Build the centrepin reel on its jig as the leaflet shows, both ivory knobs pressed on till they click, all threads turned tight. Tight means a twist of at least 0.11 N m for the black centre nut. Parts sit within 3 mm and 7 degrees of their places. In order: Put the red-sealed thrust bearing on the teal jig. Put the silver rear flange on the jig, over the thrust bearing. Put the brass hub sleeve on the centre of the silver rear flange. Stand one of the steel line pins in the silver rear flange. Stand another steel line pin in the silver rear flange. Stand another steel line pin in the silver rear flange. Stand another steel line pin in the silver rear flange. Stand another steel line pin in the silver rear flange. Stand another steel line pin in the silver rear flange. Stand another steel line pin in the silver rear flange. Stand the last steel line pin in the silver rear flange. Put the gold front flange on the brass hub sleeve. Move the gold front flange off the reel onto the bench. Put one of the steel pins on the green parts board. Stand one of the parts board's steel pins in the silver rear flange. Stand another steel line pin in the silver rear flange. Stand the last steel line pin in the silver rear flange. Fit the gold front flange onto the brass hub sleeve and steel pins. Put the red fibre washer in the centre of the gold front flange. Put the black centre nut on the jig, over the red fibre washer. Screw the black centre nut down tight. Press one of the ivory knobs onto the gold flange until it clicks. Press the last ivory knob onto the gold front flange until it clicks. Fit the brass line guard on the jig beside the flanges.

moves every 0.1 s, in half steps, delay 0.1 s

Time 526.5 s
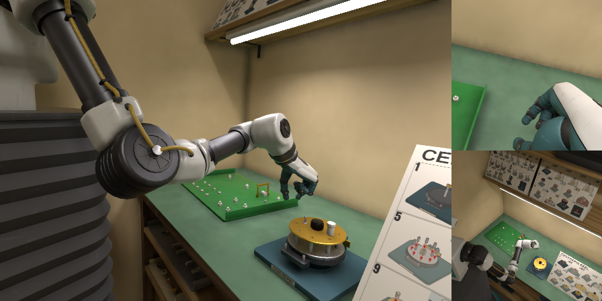C510 R547559414494596526598500521010t515529624i515564626m507544575r490540566l478539560e465521341

hold
hold
hold
hold
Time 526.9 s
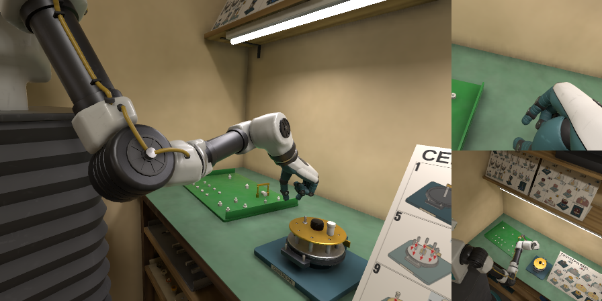C510 R546559414494596527598500521010t515529624i515564626m507544575r490540566l478539560e465521342

hold
hold
hold
R495496516497500498500
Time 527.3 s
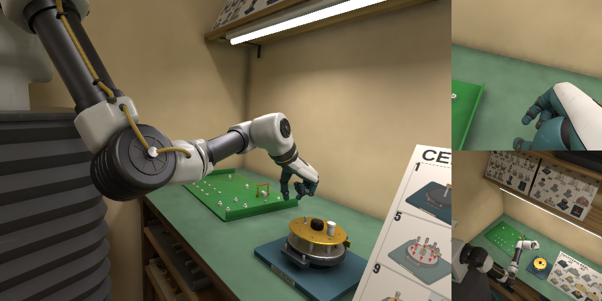C510 R547559414494596527598500521010t515529624i515564626m507544575r490540566l478539560e465521342

R490496534491498496500
R482496564483496493500
R477494590476496489500
R470494614470496487500
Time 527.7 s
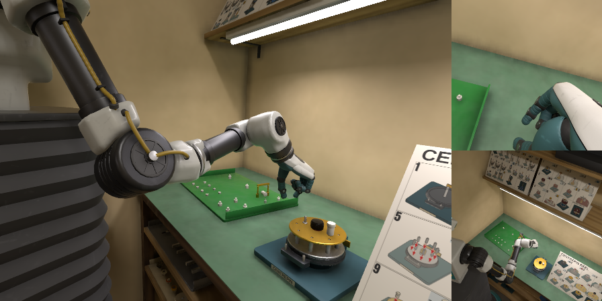C510 R545559421497598519597499523010t515529624i515564626m507544575r490540566l478539560e461524358

R467494624467494485500
R464494627466492487500
R465494626466492487500
R467496620467494488500
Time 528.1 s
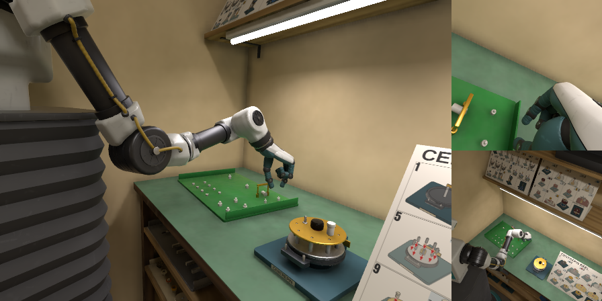C510 R539558444505600498596496528010t515529624i515564626m507544575r490540566l478539560e454520388

R468502611470494487500
R475516589476496489500
R481532562483496493500
R489538531491498496500
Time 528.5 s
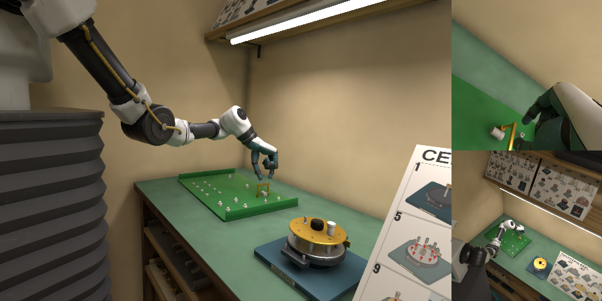C510 R534560464512597479595495532010t515529624i515564626m507544575r490540566l478539560e453508406

R493532510
R497520501
R498510499
R498502499
